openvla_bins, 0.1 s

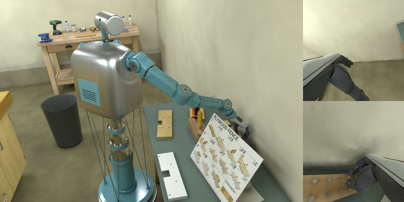R 538 209 1614, 8 88 48, 84 20 -50, 18, tips 15 30 124, 24 63 126, 6 63 126. L -168 -283 2159, 8 88 47, -61 42 -67, 96, tips 15 12 123, 21 -106 124, 4 -106 125. Base. Camera 1055, -8 -88 -47

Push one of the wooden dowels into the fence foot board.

128 129 128 128 128 128 48 128 128 128 128 128 128 128 128 128 128 128 128 128 128 128 255 128 128 128 128 128 128 128 128 128 128 128 128
